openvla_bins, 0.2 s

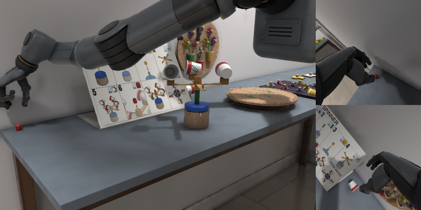R 128 -282 1259, 1 96 29, -85 -15 51, 64, tips 16 6 124, 27 87 124, 6 87 124, -13 40 67. L -456 -7 978, -1 89 45, 99 -6 12, 33, tips 17 -22 123, 26 -72 124, 6 -72 124, -13 -41 67. Base. Camera 360, -1 -96 -28

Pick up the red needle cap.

129 158 156 128 173 141 171 128 128 128 128 128 128 128 128 128 128 128 128 126 146 133 128 125 127 88 128 128 128 128 128 128 128 128 128 128 128 128 128 128 128
